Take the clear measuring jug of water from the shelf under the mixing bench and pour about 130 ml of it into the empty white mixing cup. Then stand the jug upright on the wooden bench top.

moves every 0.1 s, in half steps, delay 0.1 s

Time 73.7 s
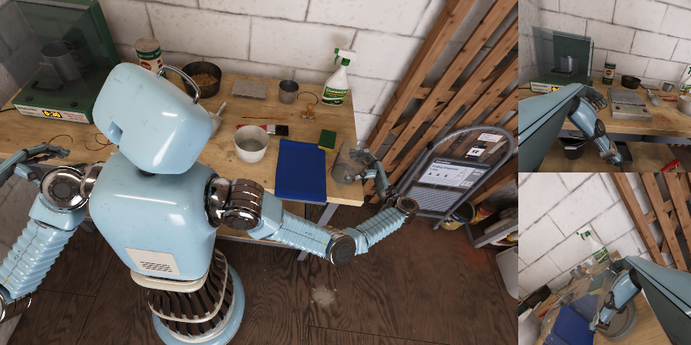C555 R598706409410531529530500595108t516529627i525654626m507652627r489650623l472648606e565689325 L356690377574567504504502400108t516477626i525345627m506345627r489344622l472344603e366688284

hold
hold
hold
hold
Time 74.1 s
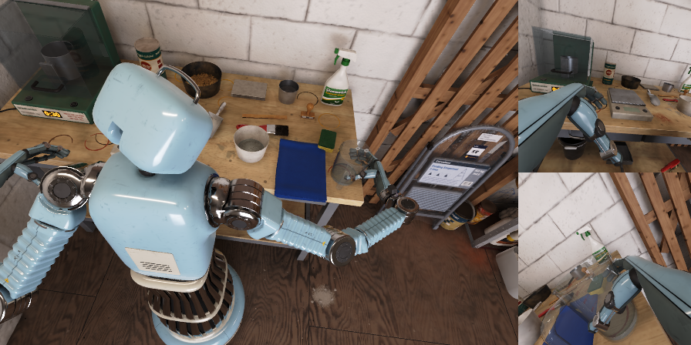C555 R598706409410531529530500595108t516529627i525654626m507652627r489650623l472648606e565689325 L356690377574567504504502400108t516477626i525345627m506345627r489344622l472344603e366688284

hold
hold
hold
hold
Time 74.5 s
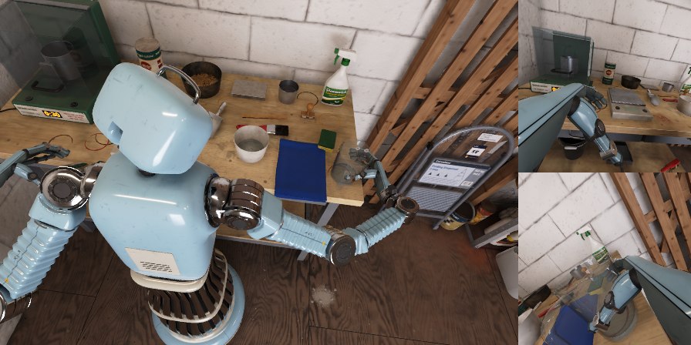C555 R598706409410531529530500595108t516529627i525654626m507652627r489650623l472648606e565689325 L356690377574567504504502400108t516477626i525345627m506345627r489344622l472344603e366688284

hold
hold
R500500500502500500500t501509501i499492503m500494501r500499500
Rt499500500i500500501m500500501r500500501
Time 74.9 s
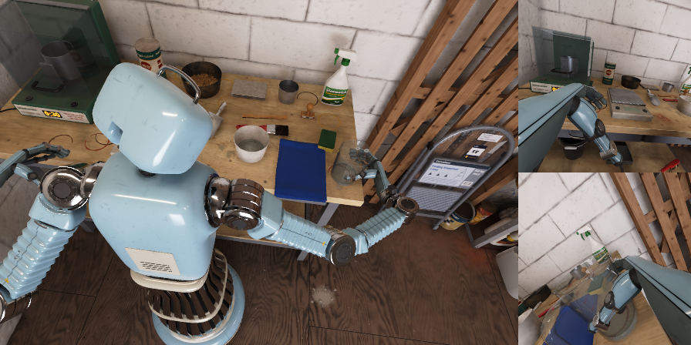C555 R598706409410531529530500595108t516529627i525654626m507652627r489650623l472648606e565689325 L356690377574567504504502400108t516477626i525345627m506345627r489344622l472344603e366688284

Rt500498499i500502500m500502500r500502500l500501500
R500500500t500497499i500504499m500504499r500504500l500504500
Rt500491499i500509496m500510496r500509497l500508496
Rt500484493i500514491m500515491r500514493l500513490
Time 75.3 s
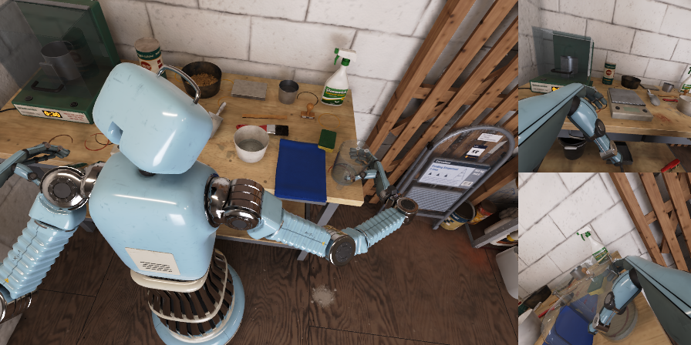C555 R598706410410531529530500595108t516527626i525657626m507655627r489652623l472650606e565690325 L356690377574567504504502400108t516477626i525345627m506345627r489344622l472344603e366688284

Ri500508495m500508495r500511494
Rt501493494i500501500l500506494
Rt501499498i500497502
Rm500499501
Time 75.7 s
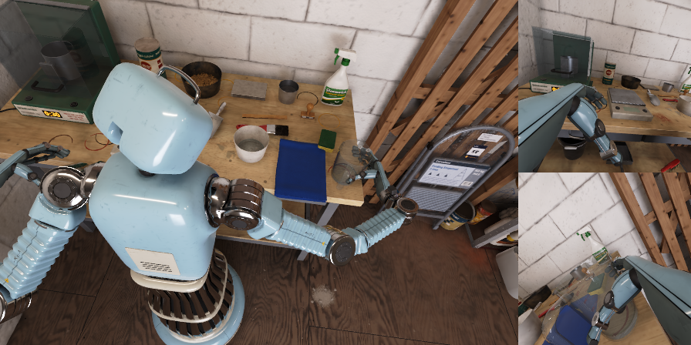C555 R598706409410531529530500595108t516512620i525668620m507666620r489666617l472663596e565690325 L356690377574567504504502400108t516477626i525345627m506345627r489344622l472344603e366688284

hold
hold
R504498498
R510496497500502500500
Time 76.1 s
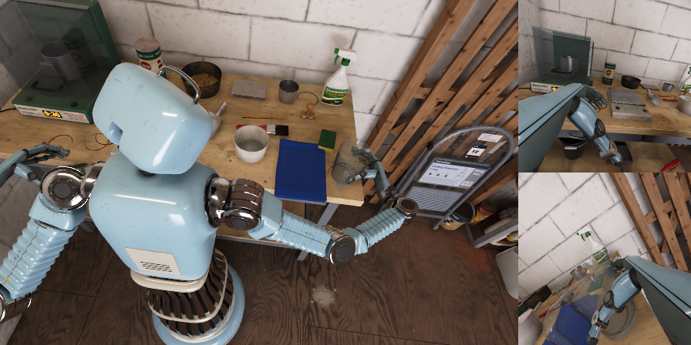C555 R598706409409531529530500595108t516513621i525666621m507665621r489666617l472663595e565690325 L356690377574567504504502400108t516477626i525345627m506345627r489344622l472344603e366688284

R525490491500504500500t500499499
R539484486500506500500t500499500
R555476481500508500500
R568468474498510500500
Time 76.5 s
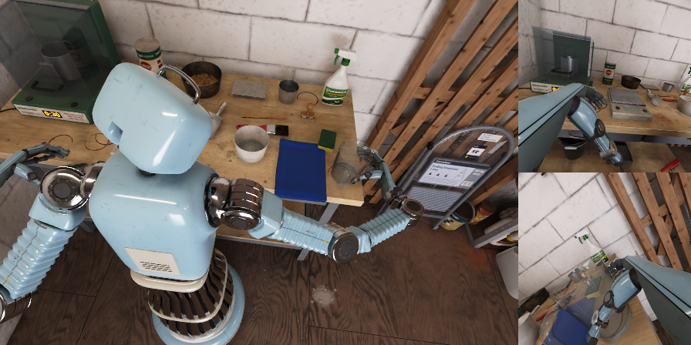C555 R604704408410531532533499594108t517513621i525666621m507665621r489666617l472663595e567687326 L356690377574567504504502400108t516477626i525345627m506345627r489344622l472344603e366688284

R566458468498518500500
R558452461500524498500
R548448457500526500500
R538448460500526500500
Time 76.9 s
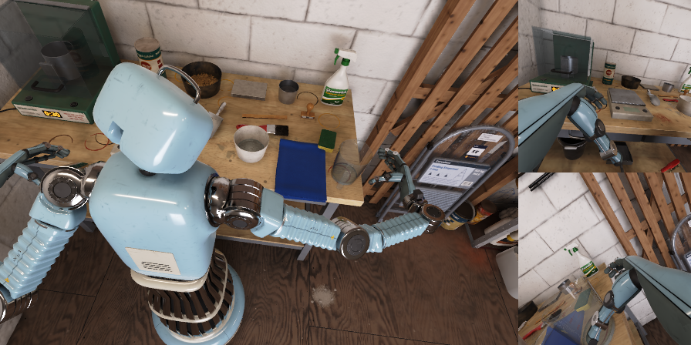C555 R618696401415532543545500589108t516512621i525666621m507665621r489666617l472663595e571679325 L356690377574567504504502400108t516477626i525345627m506345627r489344622l472344603e366688284

R526460471500520500500
R515474483502512500500e496496468
R506488492
hold
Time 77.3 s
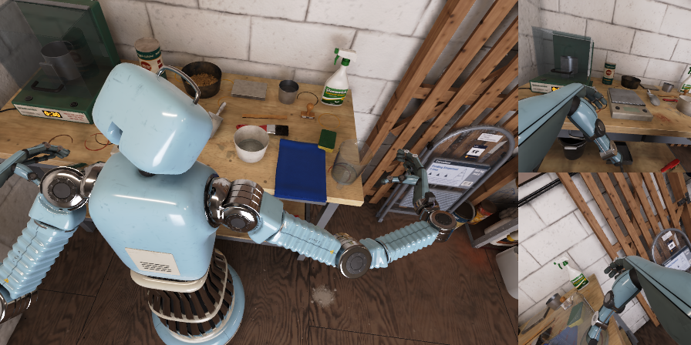C555 R625687395423532555558500581108t516512621i525666621m507665621r489666617l472663595e569678314 L356690377574567504504502400108t516477626i525345627m506345627r489344622l472344603e366688284

hold
hold
hold
hold
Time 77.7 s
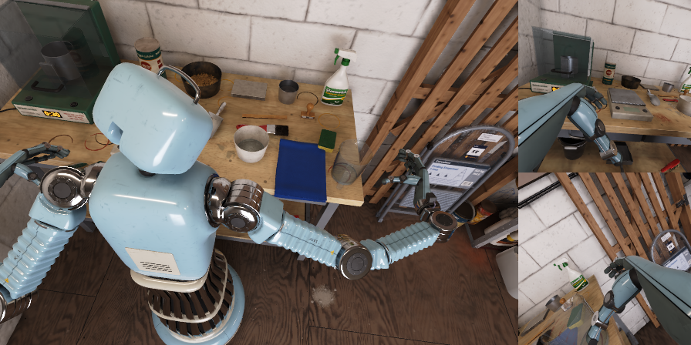C555 R625686395423531555558499581108t516512621i525666621m507665621r489666617l472663595e569678313 L356690377574567504504502400108t516477626i525345627m506345627r489344622l472344603e366688284

hold
hold
R500500500
hold
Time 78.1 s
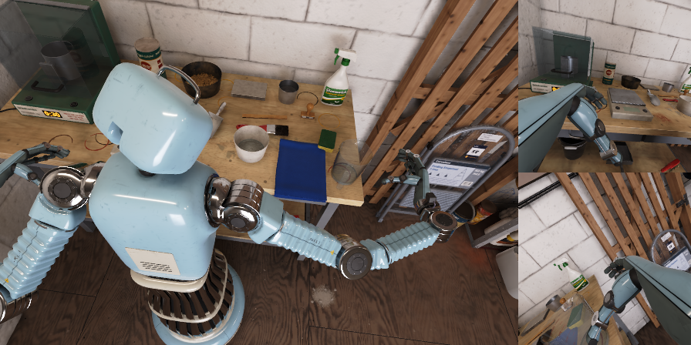C555 R625686395423531555558499581108t516512621i525666621m507665621r489666617l472663595e569678313 L356690377574567504504502400108t516477626i525345627m506345627r489344622l472344603e366688284

hold
hold
hold
hold
